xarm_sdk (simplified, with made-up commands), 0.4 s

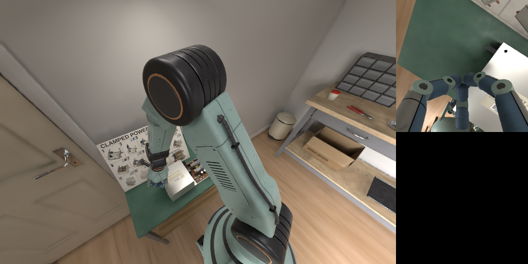R 361 178 111, 0 20 -98, 0 -98 -20, 4, tips 0 -9 146, 10 6 146, -8 5 146. Base. Camera 34 165 769, 56 -39 -73, -57 -82 0
arm.set_servo_cartesian([360.8, 178.2, 111.2, -168.2, 0.3, -0.1])
arm.set_gripper_position(25)
arm.move_thumb(0.0, -9.5, 146.3)
arm.move_index(10.2, 5.5, 146.3)
arm.move_middle(-7.9, 4.8, 146.3)
base.move(0.0, 0.0, 0.0)

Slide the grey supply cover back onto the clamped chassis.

arm.set_servo_cartesian([360.0, 145.0, 87.3, -168.1, 0.1, -0.3])
arm.set_gripper_position(24)
arm.move_thumb(0.0, -10.5, 146.3)
arm.move_index(8.4, 5.4, 146.7)
arm.move_middle(-9.4, 5.2, 146.5)
